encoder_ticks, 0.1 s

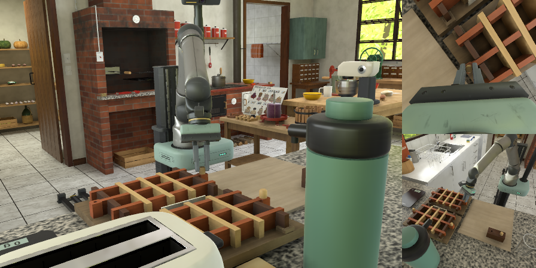R joints 29 31 -2 91 2 37 -2, 582 -323 79, 30 -18 -94, -51 -86 0, 16. Torso joints 514. Base. Camera 1372 -896 395, -79 57 -22, 59 81 -3
2378,2405,2022,3084,2068,2473,2030,16,514,0,0,2048

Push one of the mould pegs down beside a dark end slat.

2378,2406,2022,3085,2068,2470,2030,36,514,0,0,2048
